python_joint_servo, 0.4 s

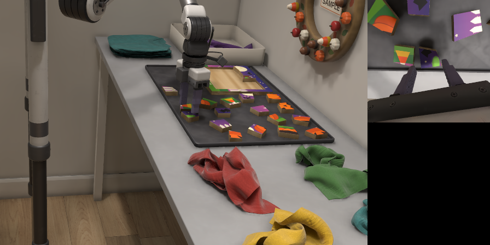R joints -47 109 106 139 89 65 -104, 540 -99 50, 0 0 -100, 25 -97 0, 56. Torso joints 595. Base. Camera 53 -1532 663, 29 87 -41, 96 -27 11
arm.servo_j([-0.821, 1.906, 1.856, 2.429, 1.561, 1.132, -1.816])
arm.gripper.move(0.056)
torso.move(0.595)
base.move(0.000, 0.000, 0.000)

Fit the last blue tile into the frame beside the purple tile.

arm.servo_j([-0.815, 1.904, 1.854, 2.426, 1.557, 1.133, -1.819])
